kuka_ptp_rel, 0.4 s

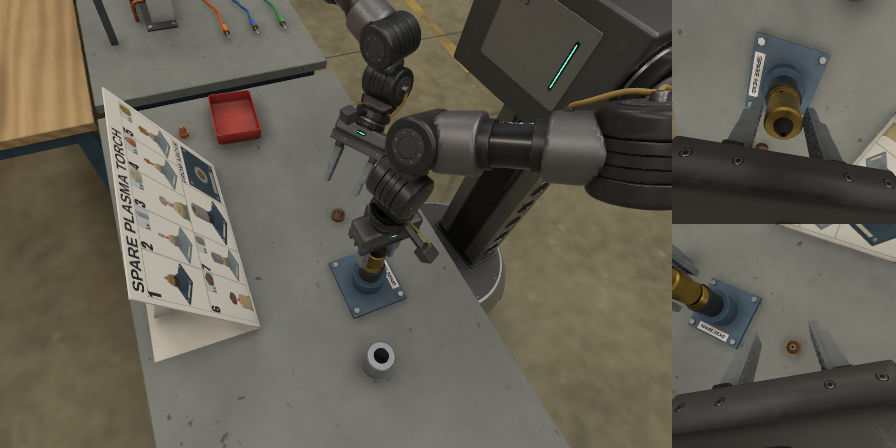R joints 97 13 -101 118 -68 -37 -17, 529 -7 977, 55 30 -78, 48 -88 0, 56. L joints 113 15 -126 94 -58 20 -107, 556 160 966, 0 0 -100, 100 -8 0, 47. Torso joints 737. Camera 849 409 1629, -33 -43 -84, -86 50 8

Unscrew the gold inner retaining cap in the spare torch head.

R: PTP_REL {A1 -0.15, A2 0.03, A3 -0.08, A4 -0.01, A5 0.10, A6 -0.17, A7 -0.10}
L: PTP_REL {A1 1.45, A2 -1.03, A3 -3.10, A4 0.58, A5 3.38, A6 0.90, A7 -45.55}
SET_torso({t1 1.2})
